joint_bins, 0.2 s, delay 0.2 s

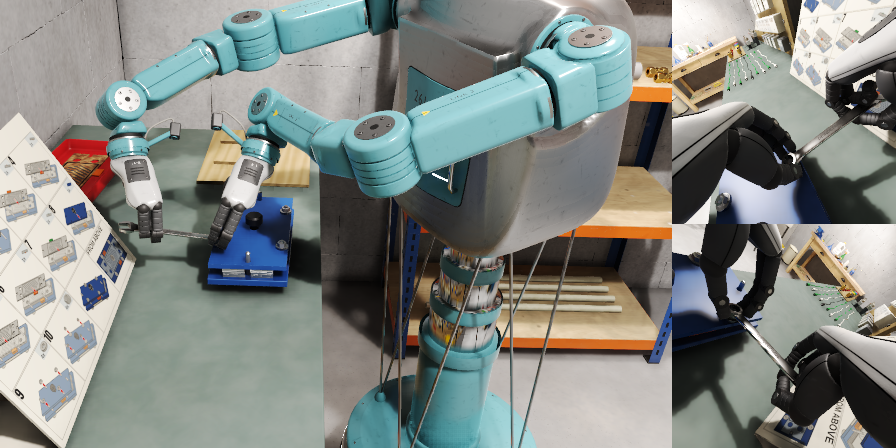R joints 84 14 -93 39 124 -61 -75, 604 -93 63, 0 0 -100, 8 100 0, 0, tips 17 41 106, 20 51 108, 7 45 63. L joints 74 -10 -92 75 32 -110 152, 501 -48 74, 33 -13 -94, -43 -90 -2, 16, tips 15 -31 125, 24 -62 125, 7 -62 126. Torso joints 315. Base. Camera 780 878 635, -41 -77 -49, -89 45 5

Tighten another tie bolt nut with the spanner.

125 124 130 121 128 127 122 1 128 126 129 128 131 130 128 129 126 129 122 132 114 135 127 118 35 128 128 128 128 128 128 128 128 128 128 128 128 128
